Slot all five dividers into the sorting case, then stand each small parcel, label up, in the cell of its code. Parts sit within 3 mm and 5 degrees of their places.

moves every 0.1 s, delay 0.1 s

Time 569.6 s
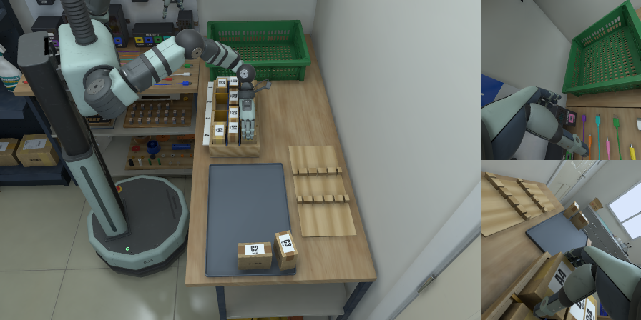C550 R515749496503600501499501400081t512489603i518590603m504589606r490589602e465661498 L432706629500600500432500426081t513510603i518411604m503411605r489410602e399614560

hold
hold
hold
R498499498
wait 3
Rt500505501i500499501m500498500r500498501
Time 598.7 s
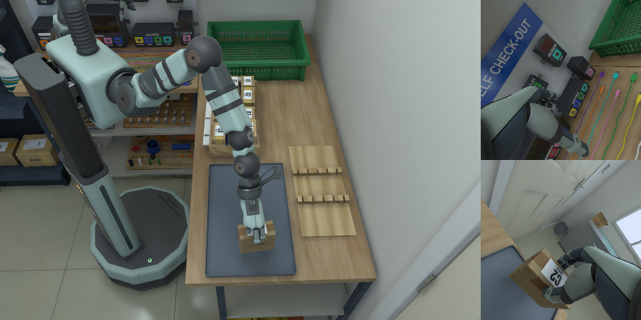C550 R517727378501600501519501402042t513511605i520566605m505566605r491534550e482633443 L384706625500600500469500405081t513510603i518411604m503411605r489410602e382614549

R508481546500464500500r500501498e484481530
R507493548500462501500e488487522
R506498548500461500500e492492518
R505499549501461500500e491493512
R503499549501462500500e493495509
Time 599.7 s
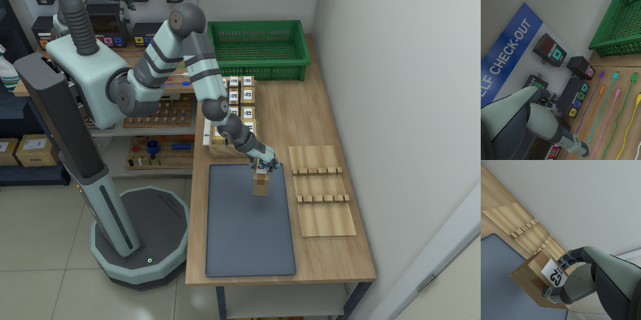C550 R522720431499600499600501504042t513511605i520566605m505566605r491535547e472622462 L384706625500600500469500405081t513510603i518411604m503411605r489410602e382614549

R495499549501461500500
R493499549501461500500
R492499549501461500500
R492499549500461500500
R491499550500461500500
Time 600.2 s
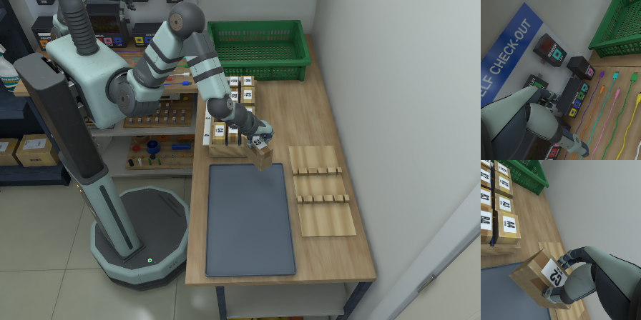C550 R520720454500600500578500562042t513511605i520566605m505566605r491535547e471621461 L384706625500600500469500405081t513510603i518411604m503411605r489410602e382614549

R489499549500462500500
R487499549500462500500
R486499549501462500500
R485499549501462500500
R484499548501462500500
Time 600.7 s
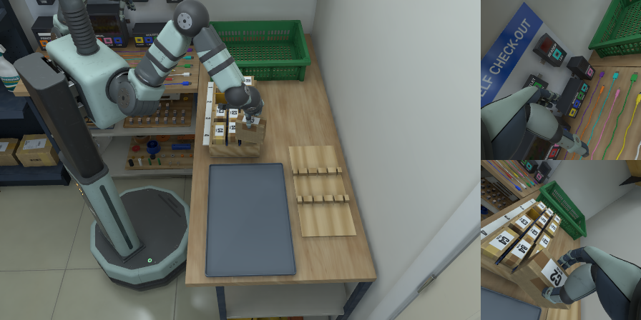C550 R514721482500600499514501599042t513511605i520566605m505566605r491535547e474624470 L384706625500600500469500405081t513510603i518411604m503411605r489410602e382614549

R483499549500462500500
R482499549500462500500
R480499549501462500500
R478499549501462500500
R477499549501462500500e502512522
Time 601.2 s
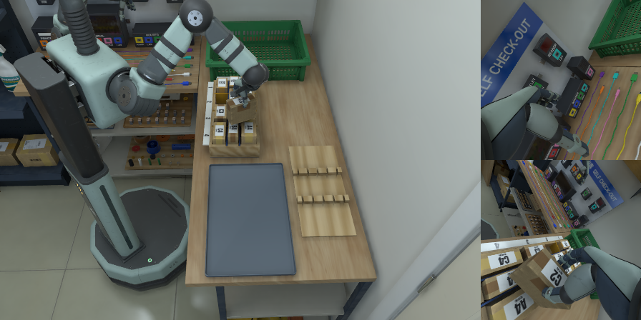C550 R504721508501600500447501585042t513511605i520566605m505566605r491535547e475629483 L384706625500600500469500405081t513510603i518411604m503411605r489410602e382614549

R476499549501461500500e503513519
R475498549501461500500e504516521
R475499548501462500500e505518521
R474499547501464500500e506522522
R474500545501465500500e508525521
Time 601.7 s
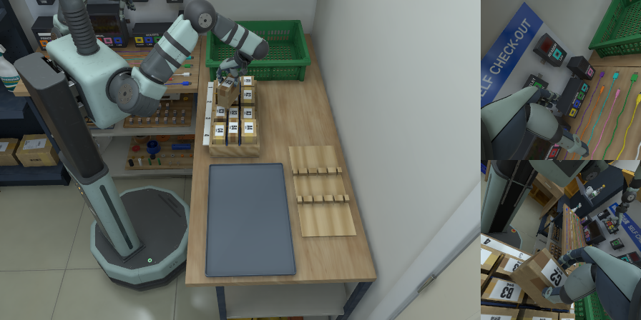C550 R492720534501600501405500531042t513511605i520566605m505566605r491535547e477637494 L384706625500600500469500405081t513510603i518411604m503411605r489410602e382614549

R477504536501471500500e508525518
R484509524501481500500
R491509512501490500500
R496504504
R498501500500499500500
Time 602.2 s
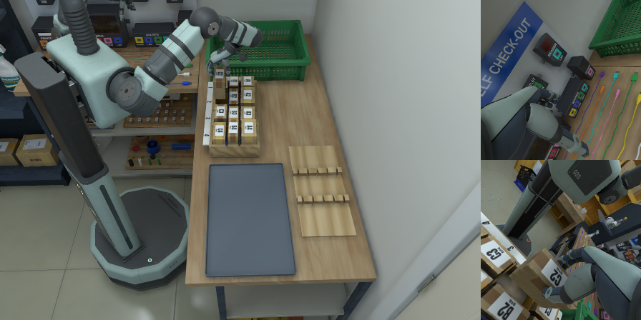C550 R485724546500600502400500500042t513511605i520566605m505566605r491535547e478645501 L384706625500600500469500405081t513510603i518411604m503411605r489410602e382614549

hold
hold
R500505497500500499500
R500511496500501498500
R500518496
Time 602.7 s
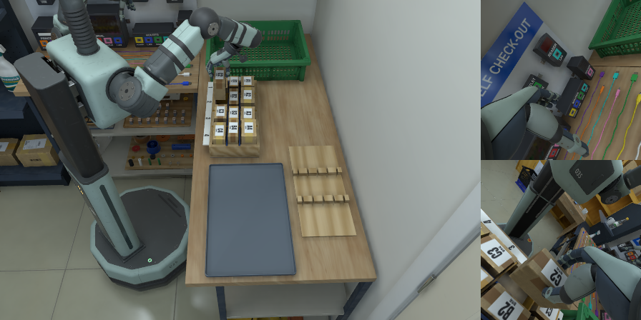C550 R485726545502600502400502500042t513511605i520566605m505566605r491535547e477646502 L384706625500600500469500405081t513510603i518411604m503411605r489410602e382614549

R500522497500500499500
R500523498
R499520499
R499519498
R499519498
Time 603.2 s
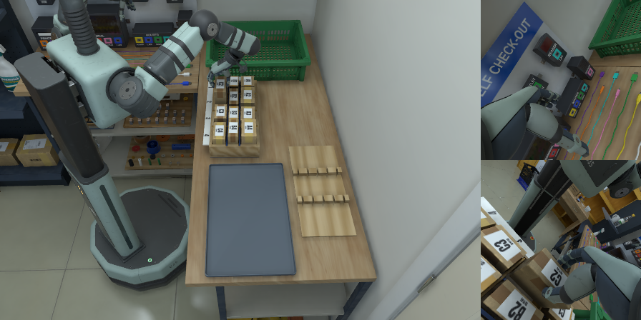C550 R485738545502600501400502500042t513511605i520566605m505566605r491535547e477651507 L384706625500600500469500405081t513510603i518411604m503411605r489410602e382614549

R499520499
R499522499
R499519499
R499513499
R499506499500500499500
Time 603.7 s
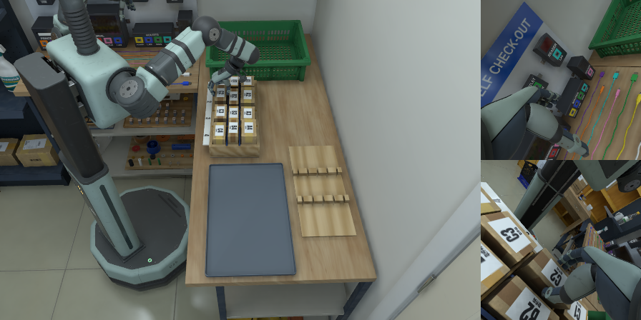C550 R485747545502600501400502500042t513511605i520566605m505566605r491535547e478657509 L384706625500600500469500405081t513510603i518411604m503411605r489410602e382614549

hold
hold
hold
hold
R500499498
hold
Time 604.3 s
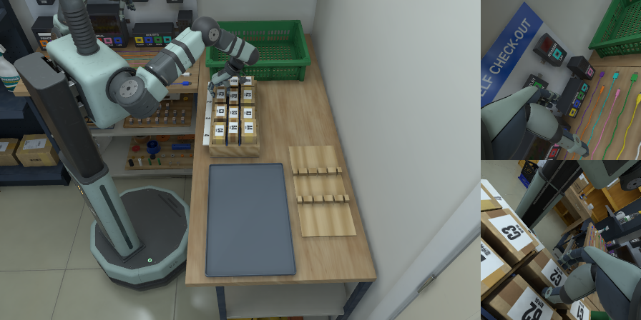C550 R485748545503600501400503500042t513511605i520566605m505566605r491535547e477658510 L384706625500600500469500405081t513510603i518411604m503411605r489410602e382614549

hold
hold
Rt500506499i500497500m500497499
Rt501500500i500499500m500499500
Rt500499500i500501500m500501500
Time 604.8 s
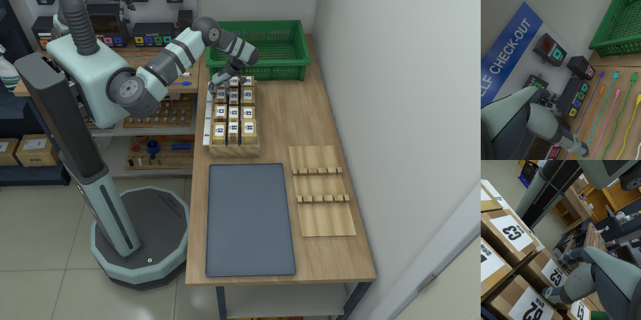C550 R485748544503600501400503500043t513511605i520566605m505566605r491535547e477658510 L383706625500600500469500405081t513510603i518411604m503411605r489410602e382614549

hold
Rt499500500i500501500m500502500
Rt500499500i500501500
Rt500498500i500503500m500503500r500499502
Rt500499500m500502500r500499504
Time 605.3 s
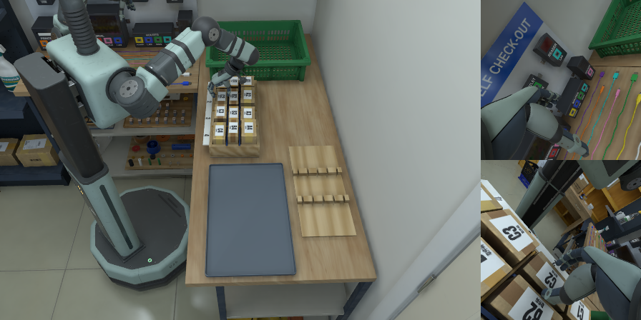C550 R485748544503600501400503500047t513509605i520568605m505569605r491535548e477657510 L383706625500600500469500405081t513510603i518411604m503411605r489410602e382614549

R500496499i500502500r500498505
R499490499r500499505
R495478497r500500504
R488465493500500501500
R476459487
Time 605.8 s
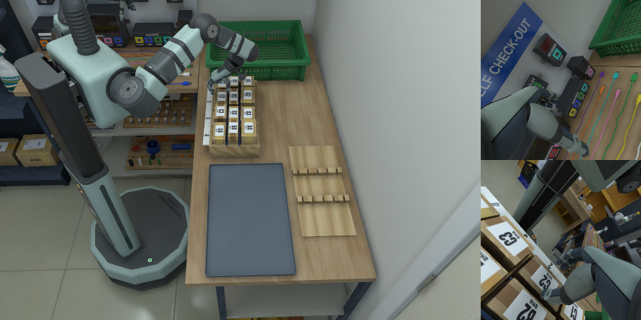C550 R484740544503600501400503501049t513508605i520570605m505570605r491534554e475651508 L384706625500600500469500405081t513510603i518411604m503411605r489410602e382614549

R463460480r500500501
R453470476499500501500e460459497
R448483474e463465494
R446493472e468469489
R446498471499500501500e474472483
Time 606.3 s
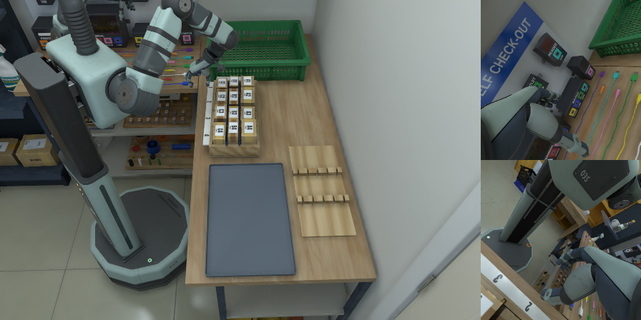C550 R460727532502600501400502501049t513508605i520570605m505570605r491534555e455630505 L383706625500600500469500405081t513510603i518411604m503411605r489410602e382614549

R451500473e484478481
R457501476499500502500e492484482
R469504483e498492490
R482509490
R492509495
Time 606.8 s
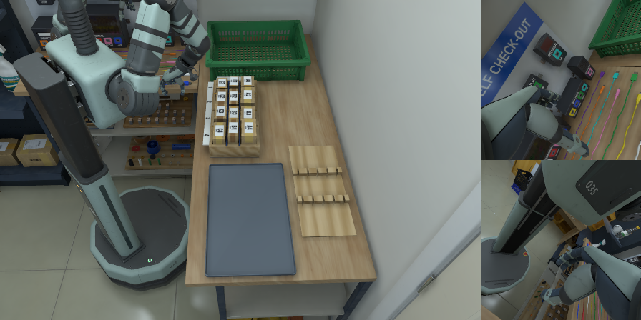C550 R441729522500600500400500501049t513508605i520570605m505570605r491534555e450622499 L383706625500600500469500405081t513510603i518411604m503411605r489410602e382614549

R497506497
hold
hold
hold
R500499499t504502500i500503500
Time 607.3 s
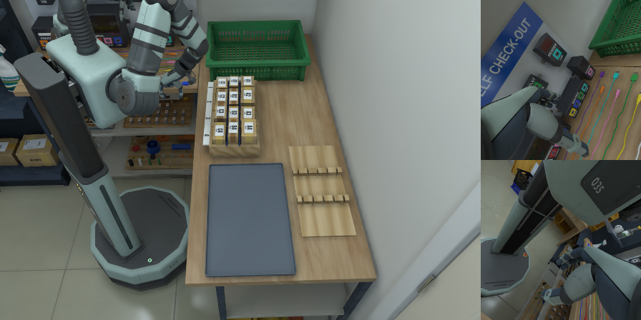C550 R441731522500600500400500501049t513508605i520570605m505570605r491534555e450623500 L383706625500600500469500405081t513510603i518411604m503411605r489410602e382614549

Rt526516499i501513499m500510501r500499506
Rt543536488i502534490m500529499r499507528
Rt542554473i502539483m499545490r496541545
Rt517561462i501534480m499546482r494579528
Rt493550466i501520484m499531482r495582499
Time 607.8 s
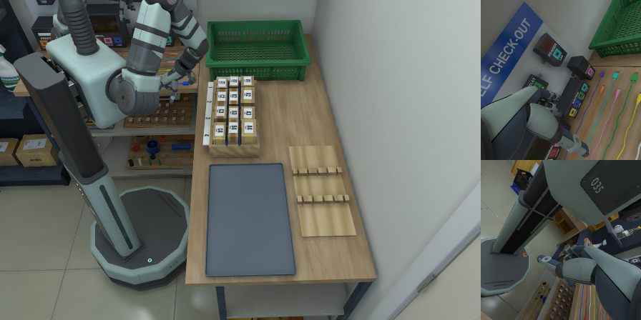C550 R441731522500600500400500501045t560548590i522605595m504605602r489551595e450623500 L383706625500600500469500405081t513510603i518411604m503411605r489410602e382614549

Rt485530479
Rt493509493i499501499m500503496
Rt496496504i494481515m499482512r500498501
Rt495482511i491454525m499439515r502459518
Rt486471511i494431519m501416488r505423502
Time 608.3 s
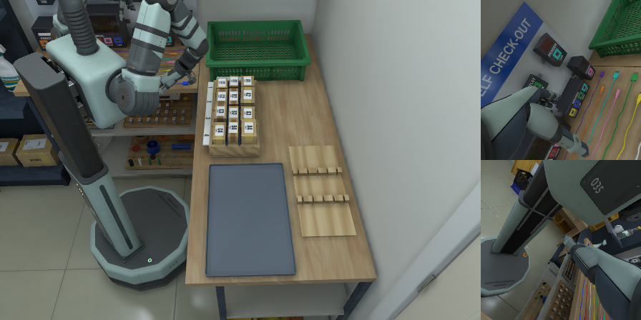C550 R441731522500600500400500501011t548580568i517602597m503606601r486610592e450623500 L383706625500600500469500405081t513510603i518411604m503411605r489410602e382614549

Rt476463503i498437507m502431464r506423470
Rt475467496i500462498m503466461r504452458
Rt482479495
Rt490491496m500499493
Rt495496498i500498500m500500497r500500495
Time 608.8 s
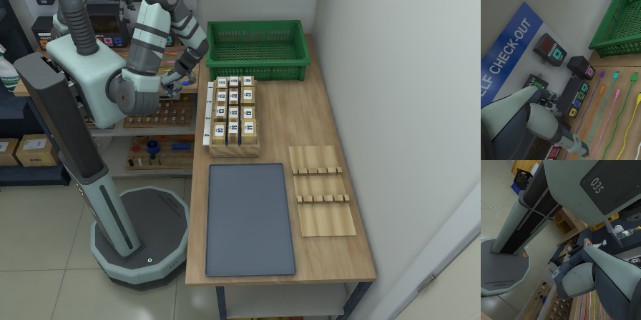C550 R441731522500600500400500501000t521541570i514542605m505536565r492533560e450623500 L383706625500600500469500405081t513510603i518411604m503411605r489410602e382614549

R503500501t498498498r500501496
R509500504500503500500i500499500
R522500510500507500500t499499499i500499500
R536499517501511500500t499499500
R548500523501514500500
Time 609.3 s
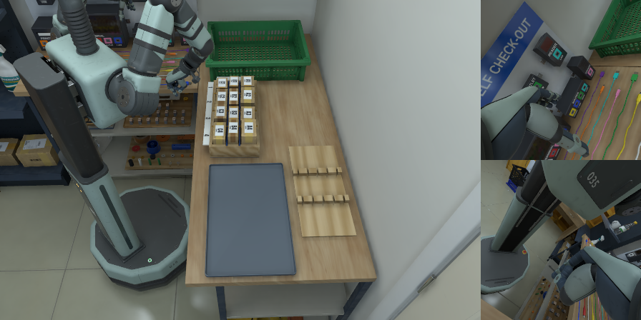C550 R447731525500600500400500507000t518538567i514540605m505537563r492534556e453624499 L383706625500600500469500405081t513510603i518411604m503411605r489410602e382614549

R555500527500517499500
R558500528500518499500
R558500528500518499500
R557500529501518500500
R557499529501518500500
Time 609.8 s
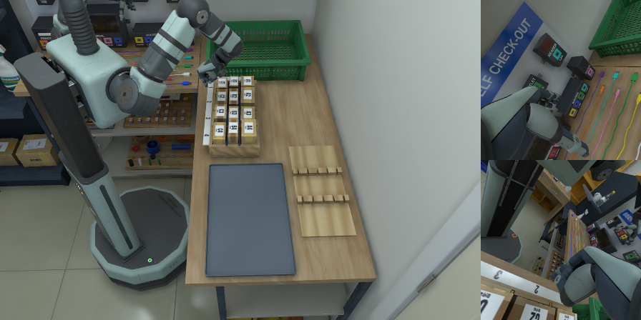C550 R479731541500600500408500540000t518537568i514540605m505537563r492534556e475636494 L383706625500600500469500405081t513510603i518411604m503411605r489410602e382614549

R558500529501518499500
R557502529500517499500
R555509528500517499500
R552521526501516499500
R542526521501513499500
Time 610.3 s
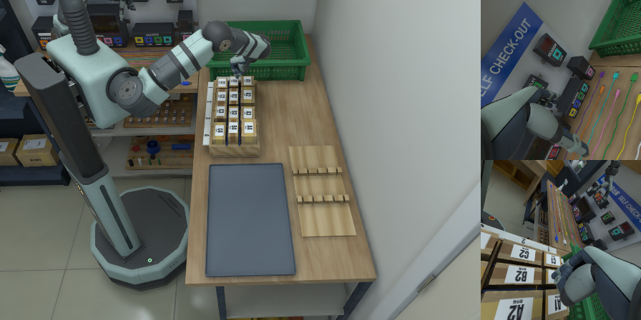C550 R506733554500600500423500564000t518537568i514540605m505537563r492534556e487651493 L384706625500600500469500405081t513510603i518411604m503411605r489410602e382614549

R529524514501509499500
R515515508501505499500
hold
hold
hold
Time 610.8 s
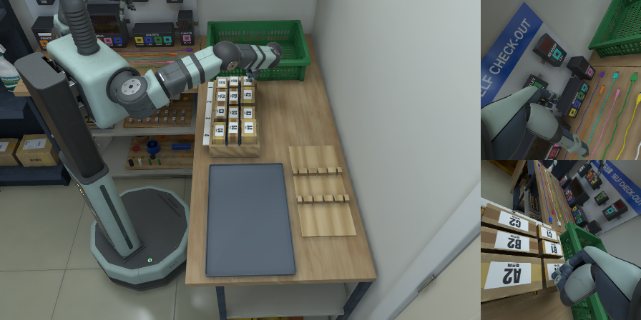C550 R517742560501600500431500572000t518537568i514540605m505537563r492534556e493669494 L384706625500600500469500405081t513510603i518411604m503411605r489410602e382614549

hold
hold
hold
R498500500
hold
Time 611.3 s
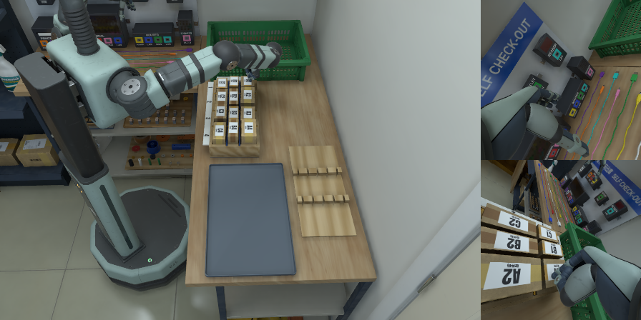C550 R517742560501600500431500572000t518537568i514540605m505537563r492534556e493669495 L384706625500600500469500405081t513510603i518411604m503411605r489410602e382614549

R498499500
hold
hold
R499503498
R499506497
R500508496499501500500
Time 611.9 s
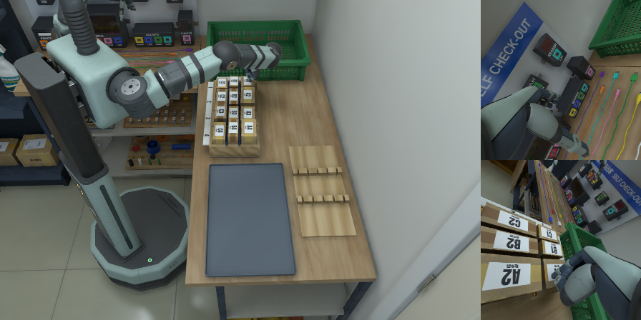C550 R517744560501600500431500572000t518537568i514540605m505537563r492534556e493670495 L384706625500600500469500405081t513510603i518411604m503411605r489410602e382614549

R500508497
R499507499
R498506500
R498503501
R498502502
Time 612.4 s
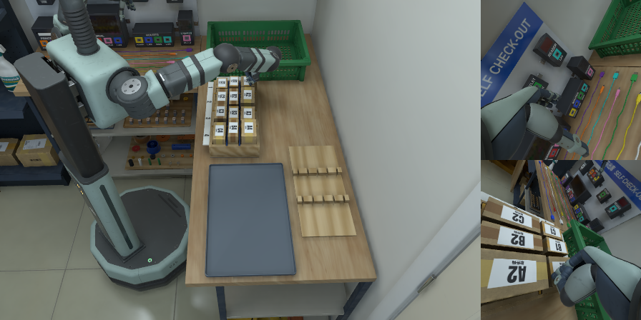C550 R517747560501600500431501573000t518537568i515539604m505537563r492534556e493672495 L384706625500600500469500405081t513510603i518411604m503411605r489410602e382614549

R498501503
R498501503
R498501503
R497500503
R497497502
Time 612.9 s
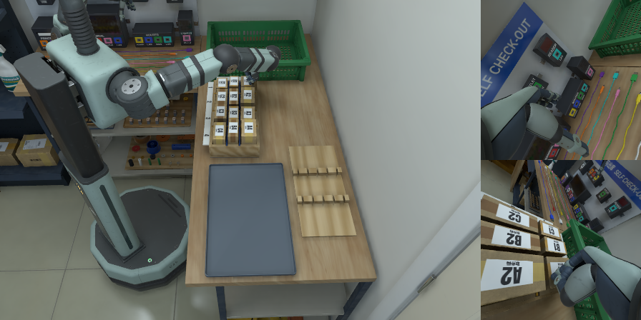C550 R516747562501600500431501573000t517537568i515538604m505537563r492534556e492673496 L384706625500600500469500405081t513510603i518411604m503411605r489410602e382614549

R498492500i499504501
R499485500
R499480500i500501500
R498481500
R498487500
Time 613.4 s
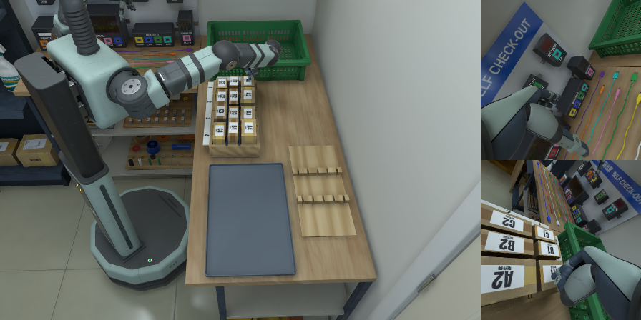C550 R516740562501600500431501573000t517537568i515538604m505537563r492534556e492669496 L384706625500600500469500405081t513510603i518411604m503411605r489410602e382614549

R499493499i500501501
hold
hold
Ri500501500
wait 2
Ri500499500
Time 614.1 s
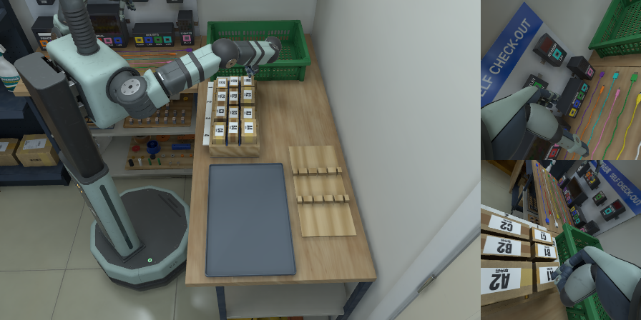C550 R516738562501600500431501573000t518537568i515540604m505537563r492534556e492668496 L384706625500600500469500405081t513510603i518411604m503411605r489410602e382614549

hold
Ri500499500
R498499498i500501500
hold
hold
R505491494500503500500
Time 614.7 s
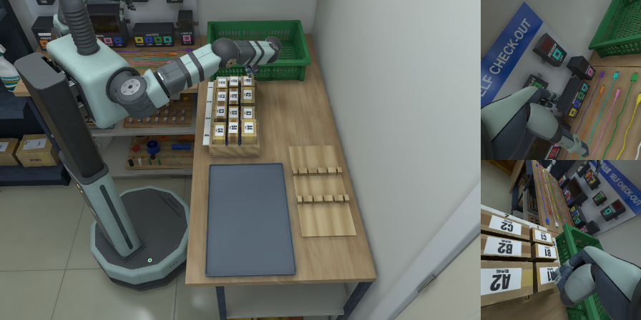C550 R516738562501600500431501573000t517537568i515538604m505537563r492534556e492667496 L384706625500600500469500405081t513510603i518411604m503411605r489410602e382614549

R513482487500508500500i500501500
R526471476500516500500
R536466466500522500500i499500500
R542473461500525500500
R541487462501524500500i500501501
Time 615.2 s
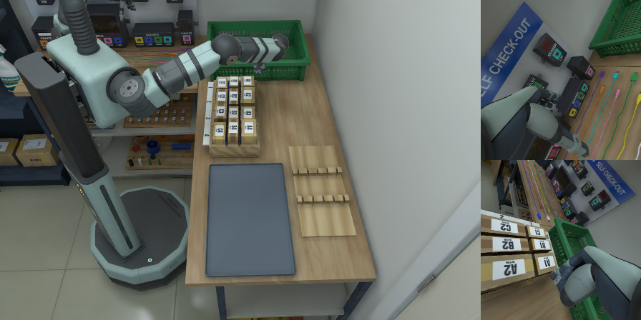C550 R528727552501600500451501587000t517537568i515538604m505537563r492534556e494656484 L384706625500600500469500405081t513510603i518411604m503411605r489410602e382614549

R532500472500519500500i500502501
R520507482500512500500
R508506492500506500500
hold
hold
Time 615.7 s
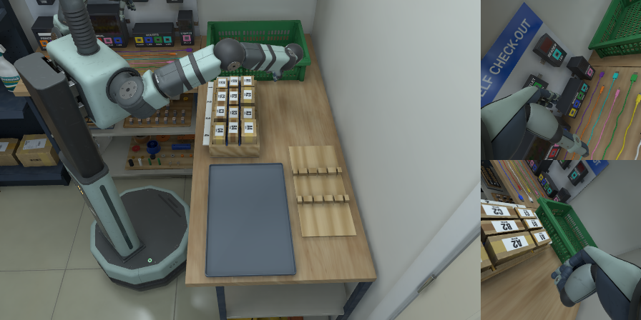C550 R541727541500600500474500597000t517537568i515540605m505537563r492534556e496656477 L384706625500600500469500405081t513510603i518411604m503411605r489410602e382614549

hold
hold
hold
R490500500
R479500500
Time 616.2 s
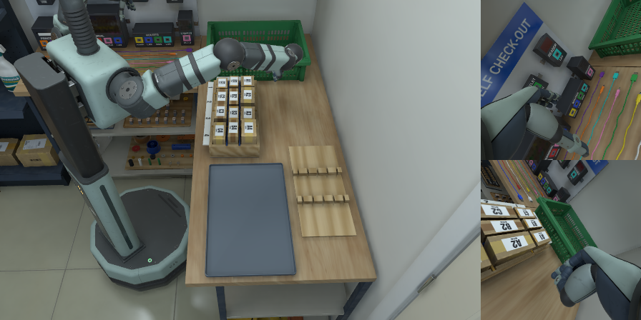C550 R540727541500600500474500597000t517537568i515540605m505537563r492534556e495655478 L384706625500600500469500405081t513510603i518411604m503411605r489410602e382614549

R461498500
R446499500e480462499
R434504500500500499500e476462501
R430512499e477470505
R433527499e484485512
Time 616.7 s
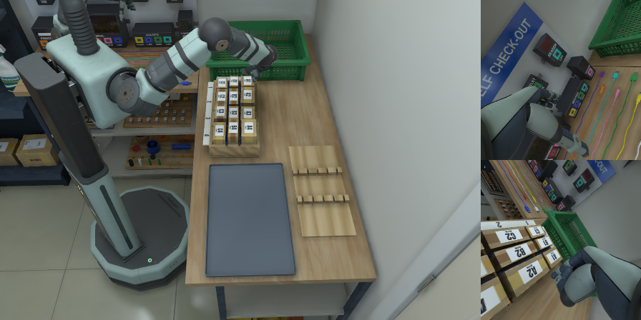C550 R516729541501600501474499597000t517537568i515540605m505537563r492534556e487640477 L383706625500600500469500405081t513510603i518411604m503411605r489410602e382614549

R439539499499500500500e493499518
R455536499
R470525499
R485513499
hold
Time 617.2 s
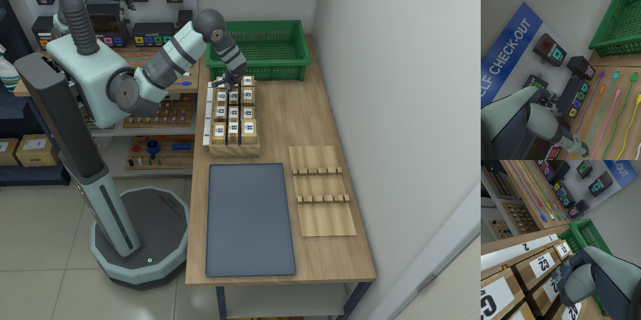C550 R492744541501600500475500597000t517537568i515540605m505537563r492534556e483638485 L384706625500600500469500405081t513510603i518411604m503411605r489410602e382614549

hold
hold
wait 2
R500499500
R500499501
hold
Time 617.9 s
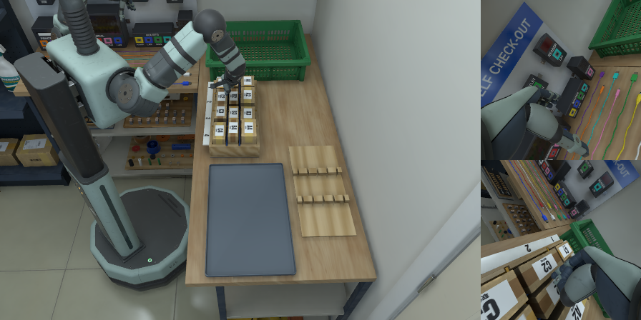C550 R493744542501600500474500597000t517537568i515540605m505537563r492534556e483638485 L384706625500600500469500405081t513510603i518411604m503411605r489410602e382614549

hold
hold
R500503499
R500506498
R500508498
R500507498
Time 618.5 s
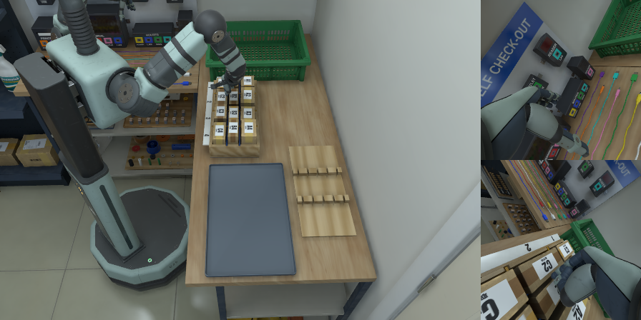C550 R493746542501600500474500597000t517537568i515540605m505537563r492534556e484640485 L384706625500600500469500405081t513510603i518411604m503411605r489410602e382614549

R499507499
R498505500
R497503501
R496502500
R495502500i499503501
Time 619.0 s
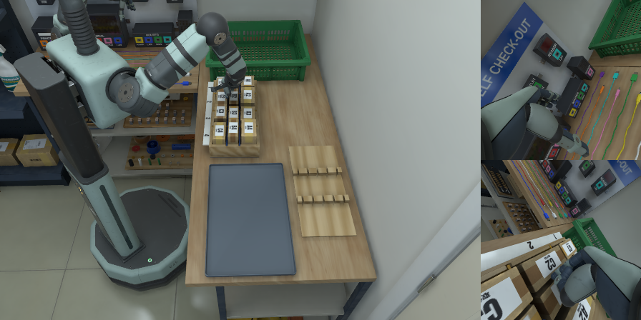C550 R493748542501600500475500597000t517537568i515538604m505537563r492534556e485641486 L383706625500600500469500405081t513510603i518411604m503411605r489410602e382614549

R495501501
R495501501i499504501
R495500501
R496497500
R497493500
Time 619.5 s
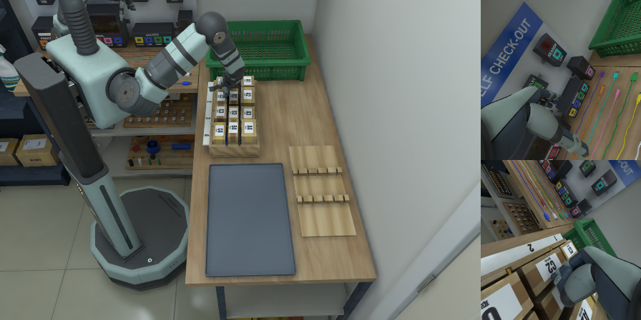C550 R491749543501600500474500597000t517537568i515538604m505537563r492534556e484641487 L384706625500600500469500405081t513510603i518411604m503411605r489410602e382614549

R498485500i500502501
R498480500i500501500
R498482500i500501501
R498487500
hold
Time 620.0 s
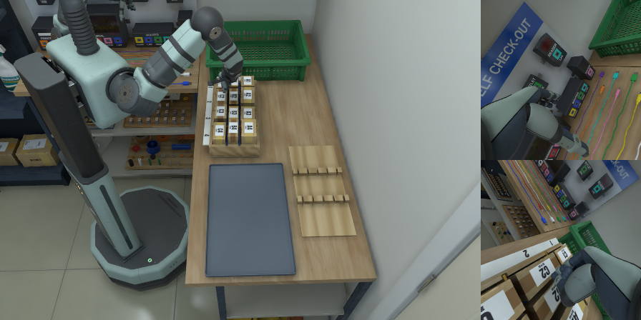C550 R490741543501600500474500597000t517537568i515540605m505537563r492534556e481635485 L383706625500600500469500405081t513510603i518411604m503411605r489410602e382614549

R499498499
hold
hold
hold
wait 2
R499499499
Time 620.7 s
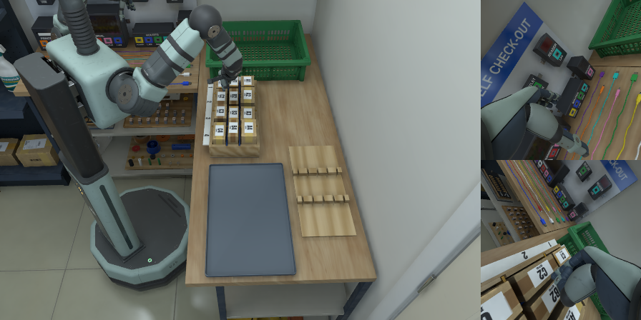C550 R490740543501600500474500597000t517537568i515539604m505537563r492534556e481635484 L384706625500600500469500405081t513510603i518411604m503411605r489410602e382614549

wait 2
R500498492
R501497482
R503497465
R504498451
R504499444
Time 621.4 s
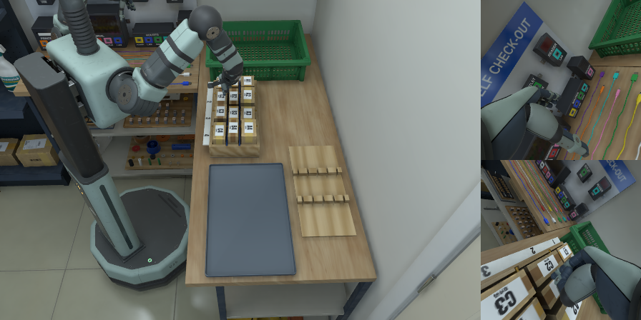C550 R491739533501600500475500597000t517537568i515539604m505537563r492534556e481633480 L383706625500600500469500405081t513510603i518411604m503411605r489410602e382614549

R504500446500500501500
R503504459
R502507474
R501506488
hold
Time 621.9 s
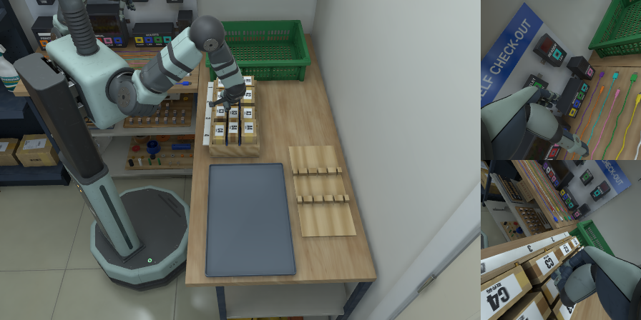C550 R493742512500600500475500597000t517537568i515539604m505537563r492534556e483632464 L384706625500600500469500405081t513510603i518411604m503411605r489410602e382614549

hold
hold
R499502499
R500506499
R500508499
